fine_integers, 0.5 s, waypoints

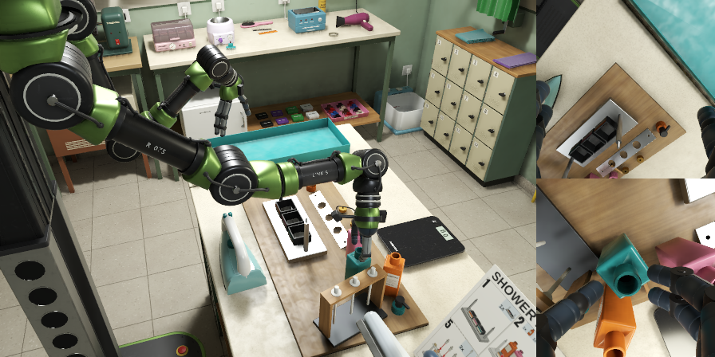R 676 -233 156, 0 9 -100, 28 96 8, 39, tips 0 -29 146, 12 27 146, -12 27 146. L 469 289 295, 0 0 -100, 77 64 0, 126, tips 0 75 145, 12 -74 147, -12 -74 147. Base. Camera 236 -979 1006, 21 78 -59, 96 -28 -3
67576,-23289,15639,-4409,-30961,-1320,3911,0,-2876,14561,1152,2744,14625,-1151,2744,14624,46941,28861,29478,-13273,-28446,15,12610,0,7518,14543,1151,-7407,14654,-1152,-7407,14654,0,0,0

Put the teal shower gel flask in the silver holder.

67541,-23258,14027,-4535,-30950,-1182,3914,0,-2867,14520,1151,2781,14632,-1152,2781,14632,46923,28860,29492,-13272,-28445,29,12610,0,7519,14542,1152,-7410,14652,-1151,-7410,14652,21,9,2
